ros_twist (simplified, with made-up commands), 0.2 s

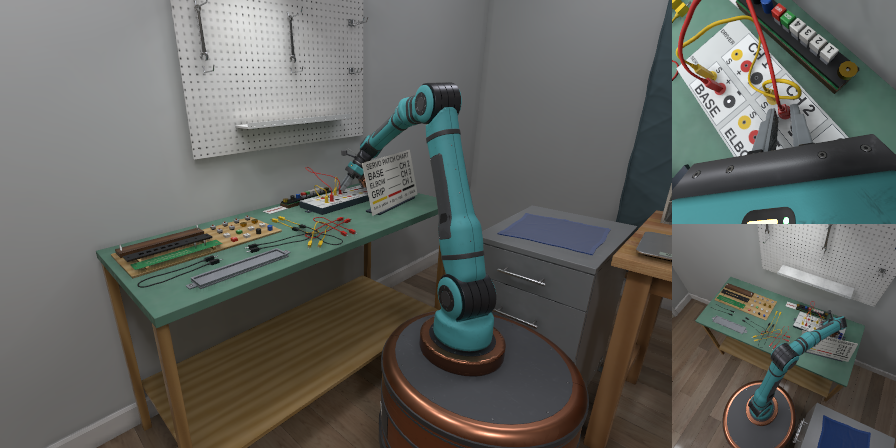R 797 -203 807, 31 53 -79, 86 -50 0, 19. Base. Camera -418 1000 1252, 68 -65 -34, -70 -72 -2

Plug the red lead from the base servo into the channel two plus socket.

twist: {linear: {x: -0.027, y: 0.007, z: 0.071}, angular: {x: -0.09, y: -0.07, z: 0.00}}
gripper: {position: 0.025}
cmd_vel: {linear: {x: 0.000, y: 0.000}, angular: {z: 0.00}}
